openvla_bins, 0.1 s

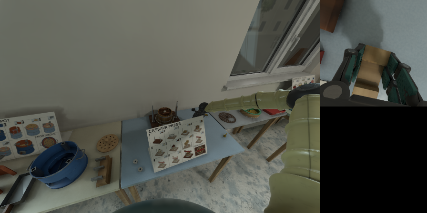R 321 151 1008, -10 61 79, 94 -20 27, 43. Base. Camera 779, 0 -80 -60

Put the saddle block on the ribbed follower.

128 121 123 128 128 128 76 128 128 128
